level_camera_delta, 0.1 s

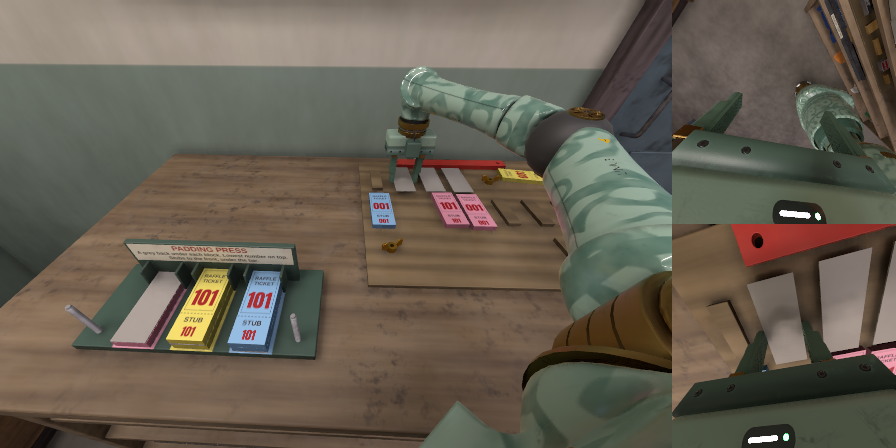R 179 355 589, 1 100 0, 100 -1 -2, 49. L -436 327 -175, 0 100 0, 80 0 60, 110. Base. Head -37 41. Camera 385, 0 66 75, 100 0 0

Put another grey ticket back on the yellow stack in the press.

R499473498500500500495 L500500500 B500500500
